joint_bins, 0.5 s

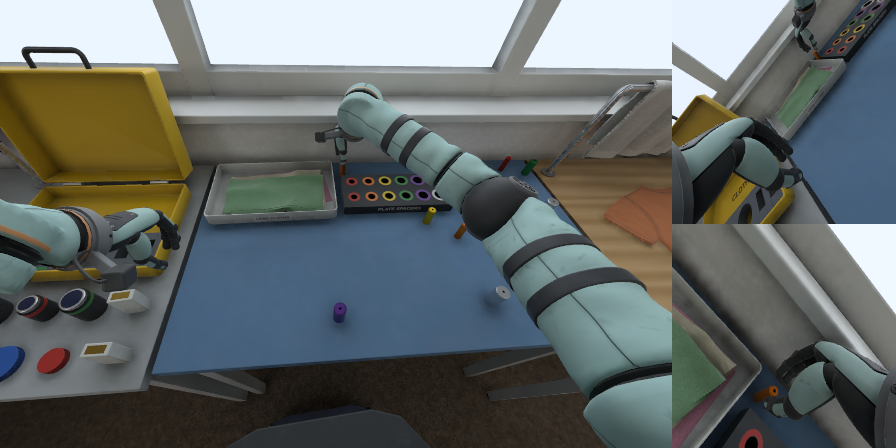R joints 85 29 -50 54 66 -78 62, 745 -113 74, 0 0 -100, 100 0 0, 30, tips 13 18 104, 18 60 105, 4 60 105. L joints 51 71 -22 142 95 -111 97, 441 207 148, 0 0 -100, -98 17 0, 20, tips 13 -23 105, 18 -55 105, 3 -56 105. Torso joints 150. Base. Head -8 38. Camera 209 -11 492, 60 -11 -79, -14 -99 4

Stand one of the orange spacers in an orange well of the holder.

127 129 129 126 128 130 124 95 128 128 128 128 128 128 128 128 128 128 128 128 128 128 128 128 65 128 128 128 128 128 128 128 128 128 128 128 128 128 128 128
